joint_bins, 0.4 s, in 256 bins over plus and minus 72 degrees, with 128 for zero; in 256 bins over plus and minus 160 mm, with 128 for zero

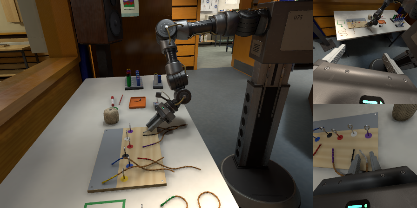R joints 67 86 -124 107 -17 -65 -21, 316 -709 19, 30 -72 -63, -92 -38 0, 28. L joints 101 32 -74 86 -62 46 -120, 539 59 457, -21 -82 -53, -96 28 -7, 110. Torso joints 776. Camera 1092 -618 492, -91 -7 -42, -6 100 -2

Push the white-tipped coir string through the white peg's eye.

126 131 123 128 155 132 103 56 128 128 128 129 128 128 128 255 128
